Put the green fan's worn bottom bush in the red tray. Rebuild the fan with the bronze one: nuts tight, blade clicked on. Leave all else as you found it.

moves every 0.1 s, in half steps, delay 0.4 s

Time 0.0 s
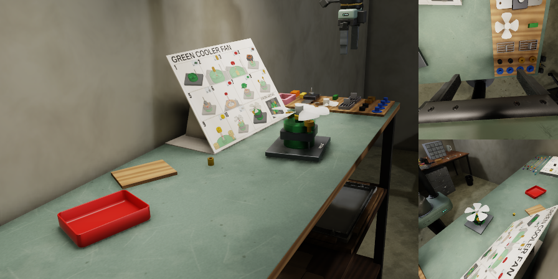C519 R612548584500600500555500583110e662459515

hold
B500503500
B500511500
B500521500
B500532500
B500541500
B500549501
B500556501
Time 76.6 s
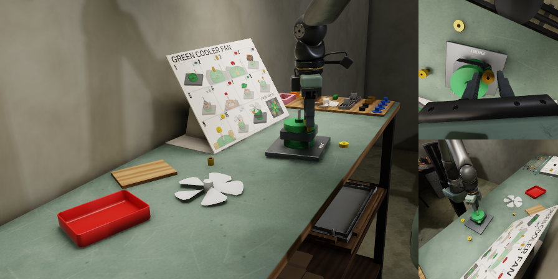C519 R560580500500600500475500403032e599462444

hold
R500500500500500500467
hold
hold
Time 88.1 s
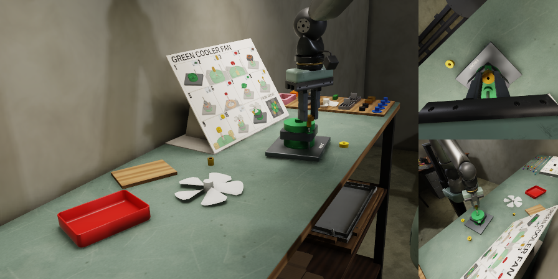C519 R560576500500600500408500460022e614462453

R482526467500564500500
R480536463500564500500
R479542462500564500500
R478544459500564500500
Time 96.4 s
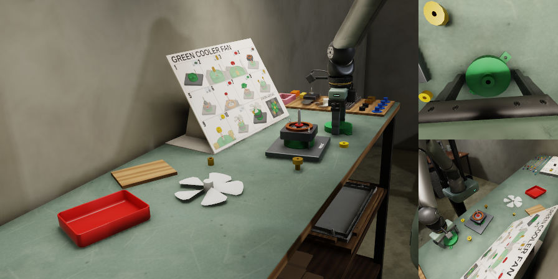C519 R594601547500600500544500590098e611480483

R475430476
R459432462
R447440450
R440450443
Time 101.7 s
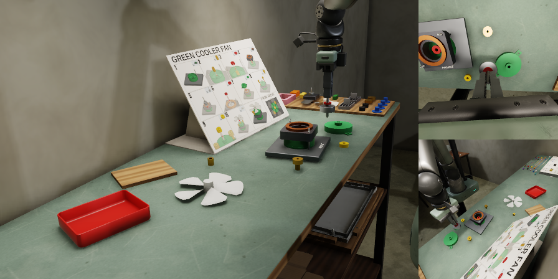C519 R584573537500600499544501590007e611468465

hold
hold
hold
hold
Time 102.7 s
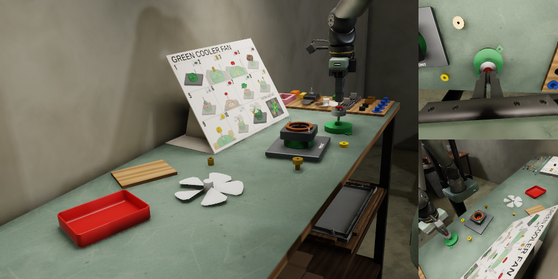C519 R594579547500600500544500590007e614472473

R500508500
R500508500
R500508500
R500508500
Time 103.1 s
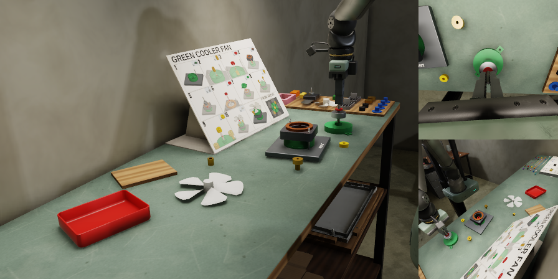C519 R594581547500600500544500590007e613472474

R500508500
R500506500
hold
hold
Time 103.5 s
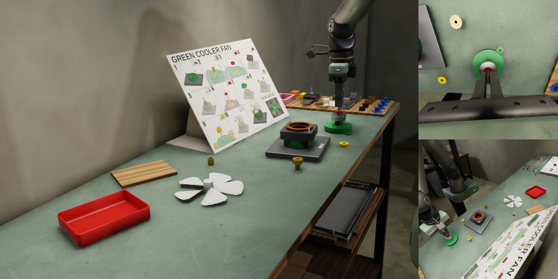C519 R594583547500600500544500590007e613473475

R500502500500500500540
R500500500500500500540
R500498500500500500540
R500494500500500500540
R500484500500500500540
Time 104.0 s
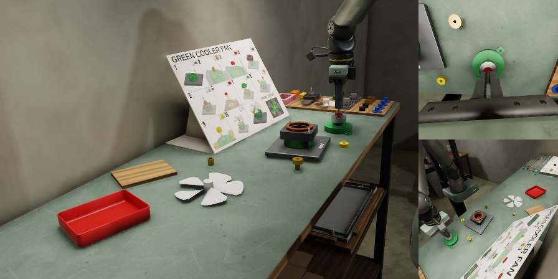C519 R594584547500600500544500590007e613473475

R500472500500500500520
R498460499
R494458495
R480466480
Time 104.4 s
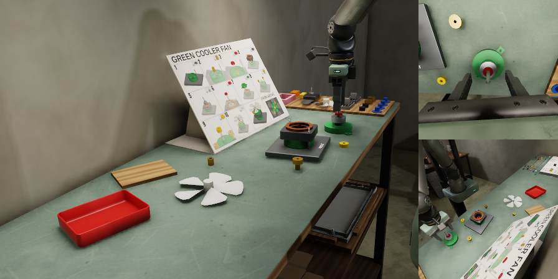C519 R594583547500600500544500590080e613473475

R464478465
R447492450
R437504440
R429512434
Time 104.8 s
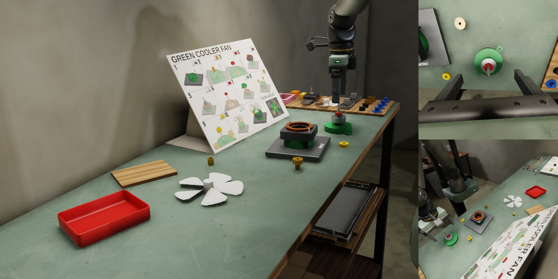C519 R593576546500600500544500590100e614471471

R429516434
R432520434
R432522434
R434524438
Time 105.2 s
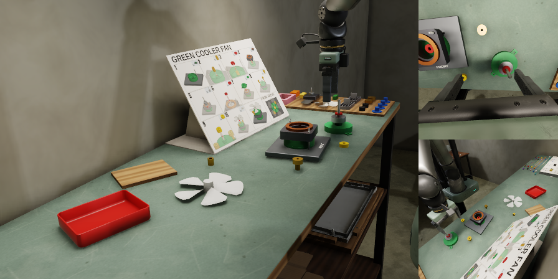C519 R583573536500600500544500590100e611467464

R441522446
R456518459
R470512470
R484506485
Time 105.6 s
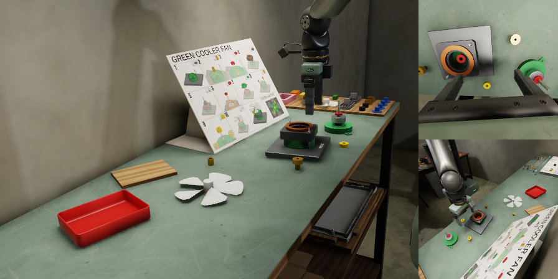C519 R567578521500600500544500590100e606466459

hold
R500500500
hold
R500504500
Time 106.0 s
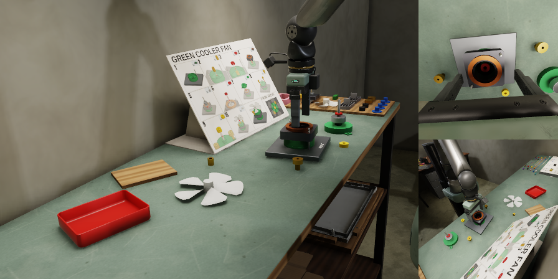C519 R557582512500600500544500590100e602466457

R500518500
R500534500
R500540500
R501534498
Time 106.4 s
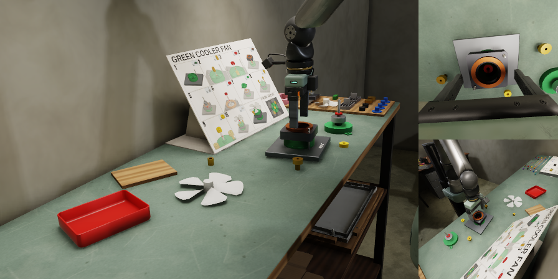C519 R556582511500600500544500590100e601466457

R500520500
hold
hold
hold
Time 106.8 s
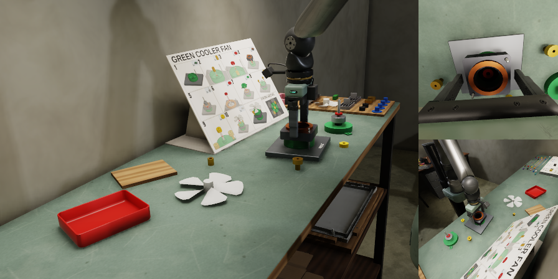C519 R556589511500600499544500590100e599468461

R500500500500500500460
R500500500500500500460
R500500500500500500460
R500500500500500500490
R500492500500500500490
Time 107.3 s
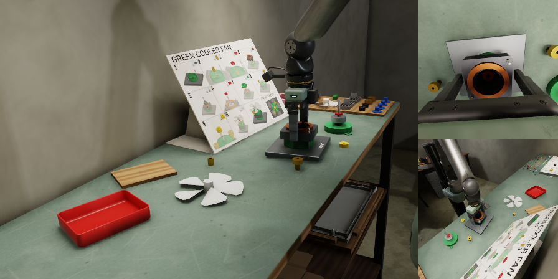C519 R556591511500600500544500590100e598469462

R500480500500500500490
R500458500
R500438500
R500428497
R496434492
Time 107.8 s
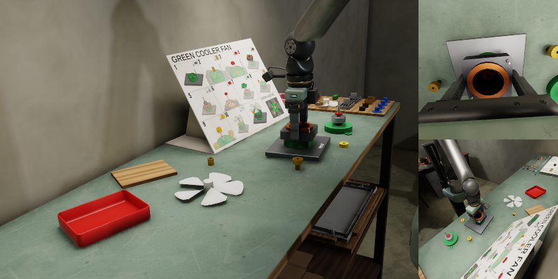C519 R556590511500600499544501590083e598469462

R488450476
R478470453
R469488432
R462502417
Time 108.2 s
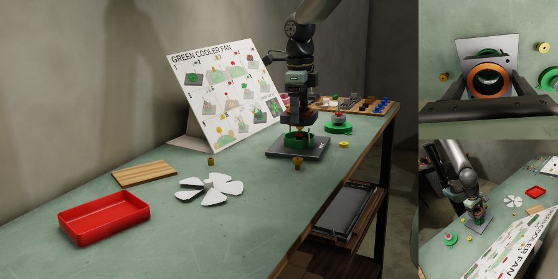C519 R556578511500600500544500590083e602465456

R458514409
R458522409
R459530412
R460534413
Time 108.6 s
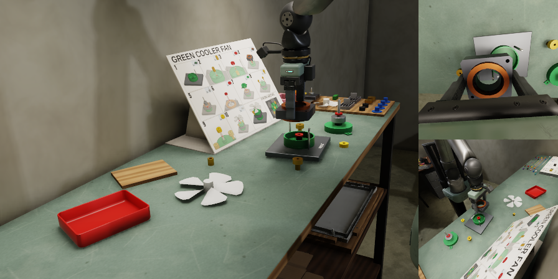C519 R551574499500600500544500590083e604462449

R462538414
R462544417
R466548425
R472550437
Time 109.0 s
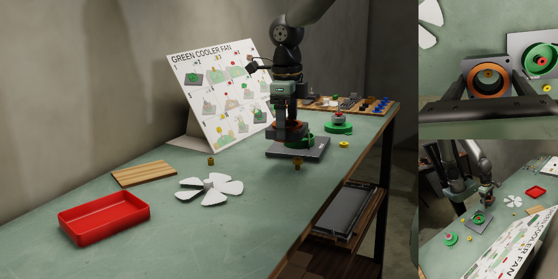C519 R541580479500600500545500590083e601462444

R484544458
R493532480
R496516495
R500504500e498504509
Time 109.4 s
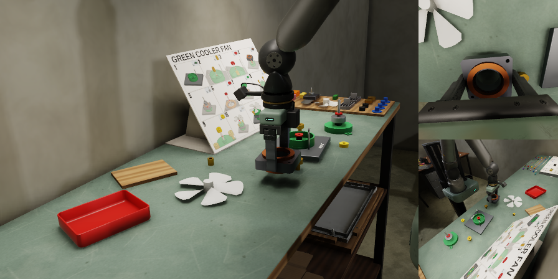C519 R533592462500600500544500590083e592464443

hold
hold
hold
hold
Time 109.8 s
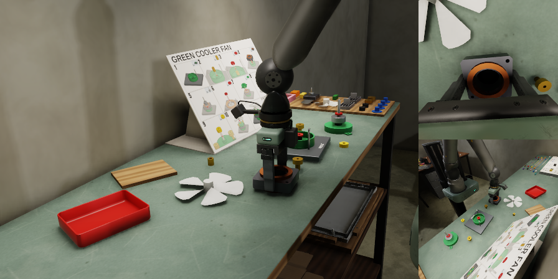C519 R532599457500600500544500590083e585468444

R500500500500500500516
hold
hold
hold
R500498500
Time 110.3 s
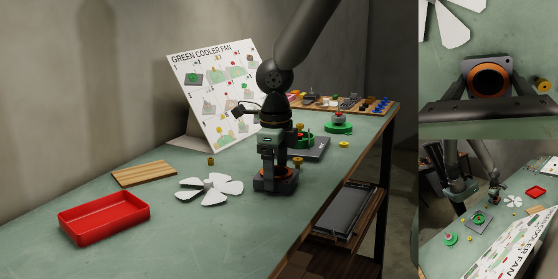C519 R532599457500600500544500590084e585468445

R500482500
R502466501
R504456505
R506454512
R516460535
R527468560
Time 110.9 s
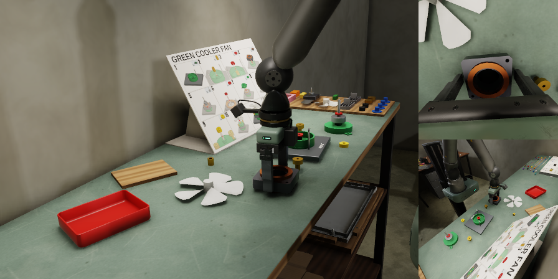C519 R532597457500600500544500590099e586467445

R536476579
R540484590
R544490595
R543496595
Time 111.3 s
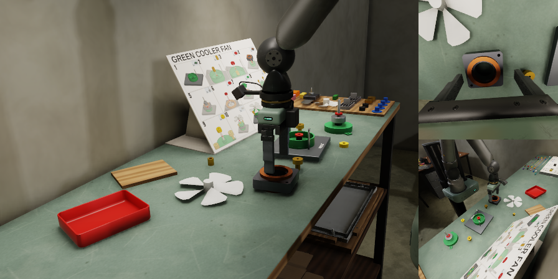C519 R534588461500600500544500590099e593464442

R545498594
R543500592
R540502590
R536502582
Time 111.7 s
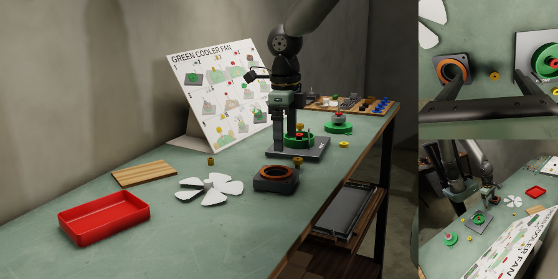C519 R542584480500600499544501590099e599463446

R529502564
R522502544
R510502523
hold
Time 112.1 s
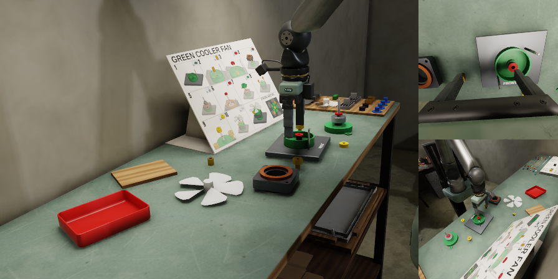C519 R551584501500600499544501590099e600465454

hold
hold
R500506500502500501460
R500514500502500501460
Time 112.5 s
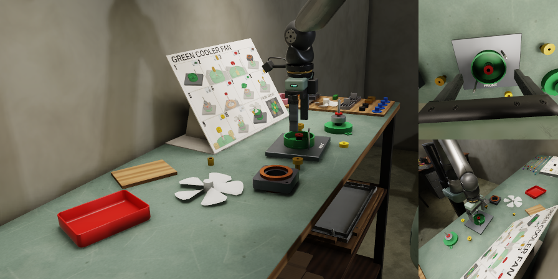C519 R556584511500600499544501590099e601467459

R501518498500500500460
R501518498500500500471
R500516500
R498516499
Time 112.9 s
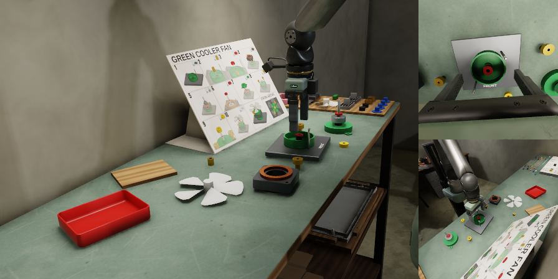C519 R556585511500600500544500590094e601467459

R498516499
R500514500
R502508501
R500504500
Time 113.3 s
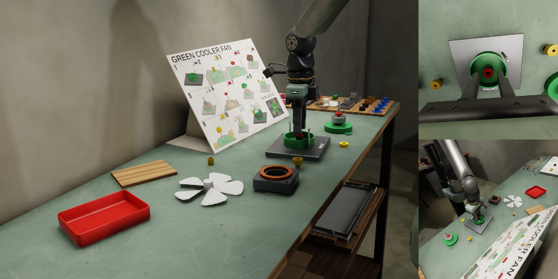C519 R556588511500600500544500590034e600468461

hold
R500500500
R500500500500500500466
hold
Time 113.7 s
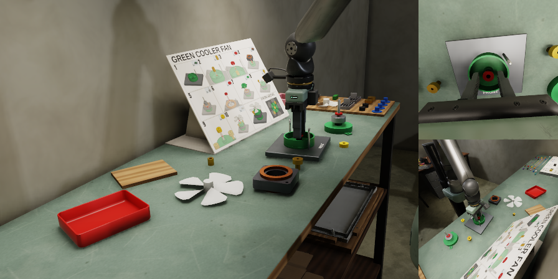C519 R556591511500600500544500590034e599469462

R500500500
hold
R500498500
R498488496
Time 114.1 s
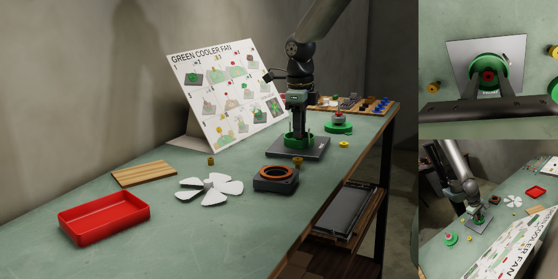C519 R556592511500600500544500590022e599469462

R494478491
R479478474
R461484456
R446496439
R437508428
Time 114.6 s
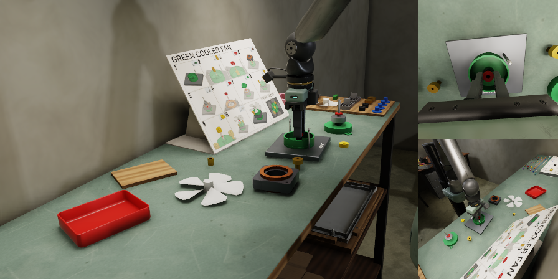C519 R556590511500600500544500590020e599469462

R435524424
R438534426
R447544438
R459550454
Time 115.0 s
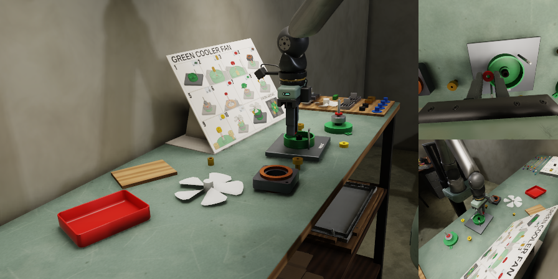C519 R549587502500600500544500590020e597467457

R478544473
R493532490
R498516499
hold
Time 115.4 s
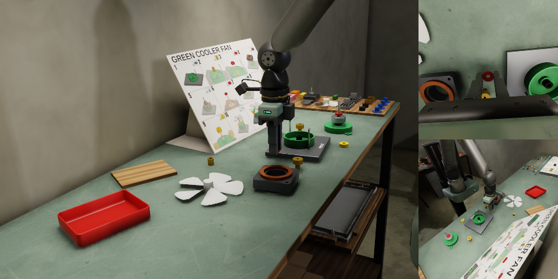C519 R535594486500600500544500590020e588469454

hold
R502500501500500500513
hold
hold
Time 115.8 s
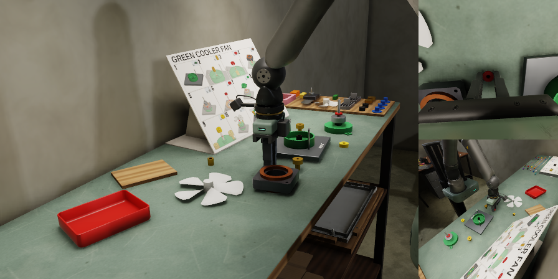C519 R532601483500600500544500590020e583473456

hold
R500498500
R500486500
R504470505
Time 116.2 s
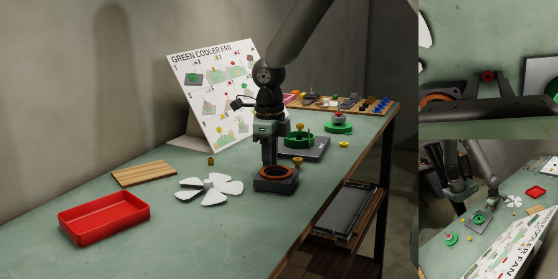C519 R532601483500600500544500590033e583473456

R516458519
R529454534
R543458550
R553466562
R558474569
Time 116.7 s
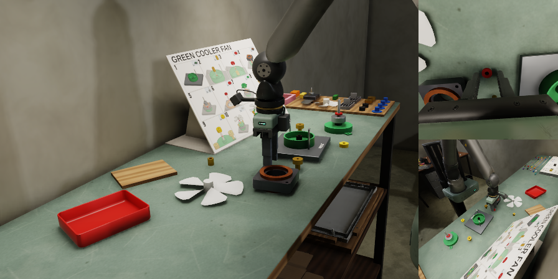C519 R533597484500600500544500590033e585471455

R558482569
R555492566
R550500557
R534510541
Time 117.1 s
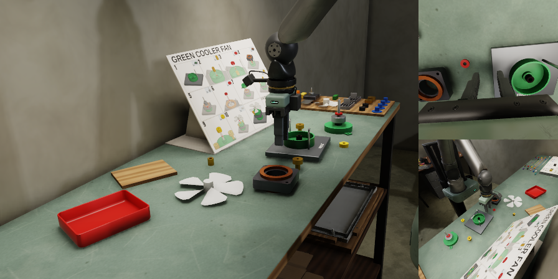C519 R543588496499600500544500590033e594467455

R521516526
R510512513
hold
hold
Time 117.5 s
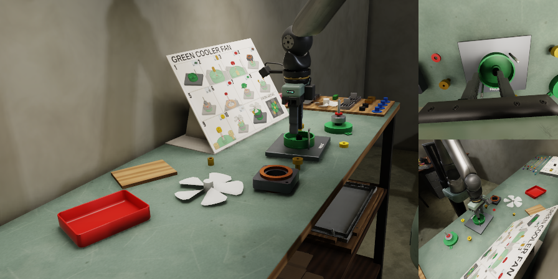C519 R554587509499600500544500590033e599467459

hold
R498510499500500500494e500504510
R498520499e498508516
R500522500
R501518498
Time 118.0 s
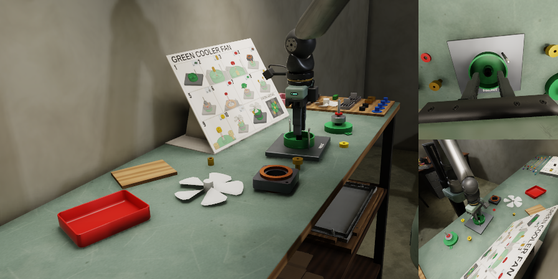C519 R556589511500600500544500590033e599468461

R500510500
R500504500
hold
hold
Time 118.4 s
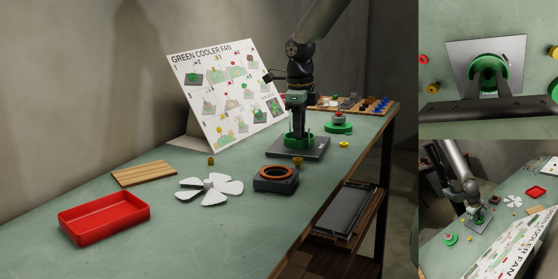C519 R556592511500600500545500590027e599469463

R500500500500500500472
hold
hold
hold
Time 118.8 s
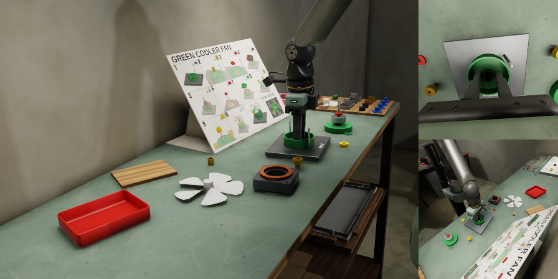C519 R556594511500600500544500590027e598470464

R500498500
R500486500
R498472499
R494464495
R486462489
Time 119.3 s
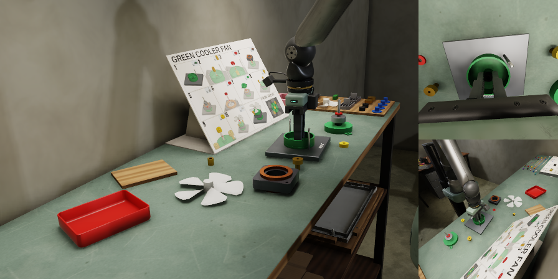C519 R556594511500600500544500590014e598470464

R464466475
R443474460
R428482449
R420488443
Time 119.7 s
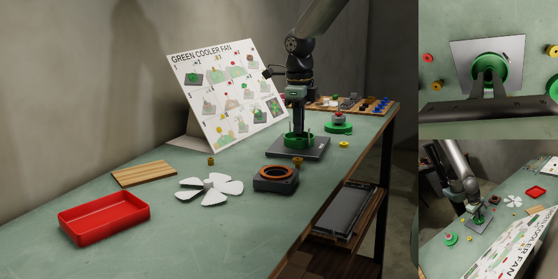C519 R555588510500600500544500590014e600468461

R416492439
R416496439
R416498439
R416502439
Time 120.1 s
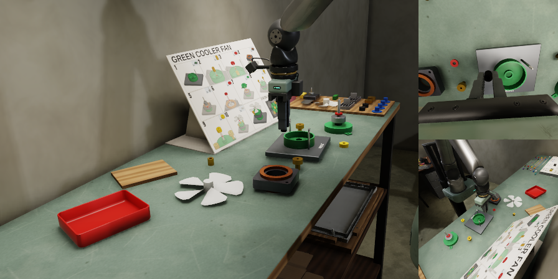C519 R542582501500600500544500590014e597467456

R416502439
R416502439
R416504439
R414506438
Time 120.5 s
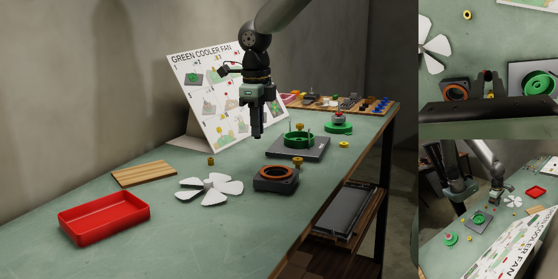C519 R523581487500600500544500590014e589469453

R416506439
R416506439
R416506439
R416508439
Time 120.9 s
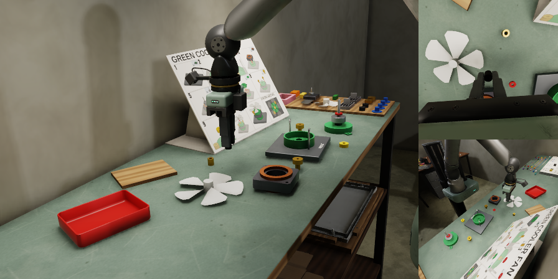C519 R505582474500600500545500590014e578473451

R416508439
R416508439
R416510439
R416512439
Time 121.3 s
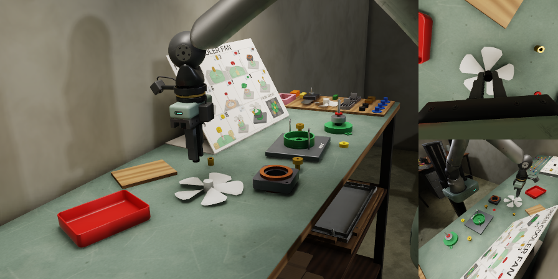C519 R486583460500600500544500590014e566480447

R417512440
R417512440
R420512443
R428512449
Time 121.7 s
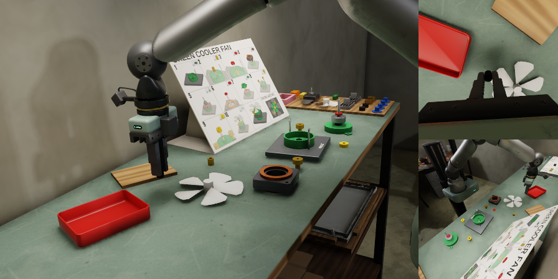C519 R467585447500600500545500590014e553491442

R444512461
R462510474
R481504488
R495502496
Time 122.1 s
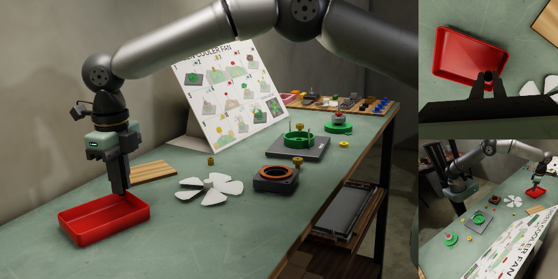C519 R449588434500600500544500590014e539509434

R500500500
hold
R502500501
R512498501
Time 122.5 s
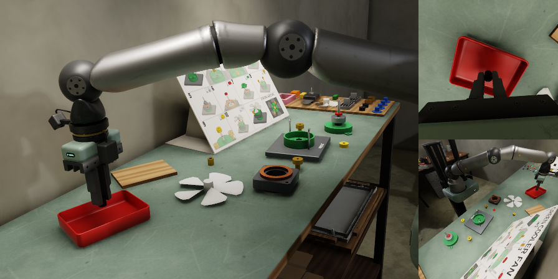C519 R443590429500600500544500590014e533523429

R523498500
R533502500
R534510501
R524522501
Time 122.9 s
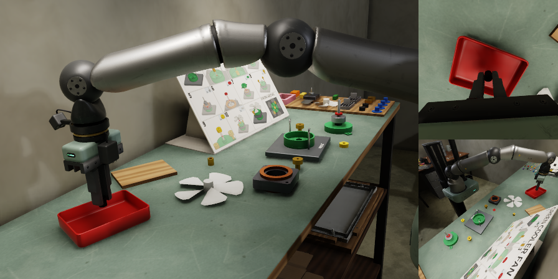C519 R443590429500600500544500590014e533523429

R508534499
R500536500
R500528500
R500516500
